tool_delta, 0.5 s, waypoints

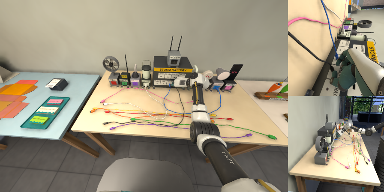R 263 525 606, 8 67 74, -99 0 11, 8, tips 18 30 106, 18 63 108, 7 44 74, -10 40 64, -22 39 57. Base. Camera 582, 0 74 68, 100 1 0

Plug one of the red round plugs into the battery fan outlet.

R499499464500500500501t499500500i500500500m500500500r500500501l500500502 B500499500
